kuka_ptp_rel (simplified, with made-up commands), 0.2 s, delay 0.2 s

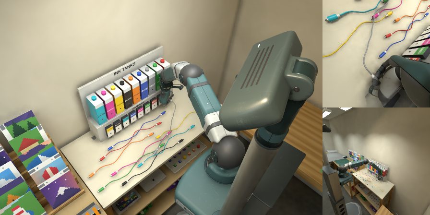R joints 28 71 64 38 -119, 612 -331 41, 10 -65 -76, 5 76 -65, 1, tips 18 33 107, 19 54 108, 6 45 62. Torso joints 788. Base. Camera -111 531 1197, 46 -50 -74, -73 -68 1

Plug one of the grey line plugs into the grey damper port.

PTP_REL {A1 0.06, A2 -0.29, A3 0.90, A4 -1.54, A5 -2.21}
GRIP(0.0)
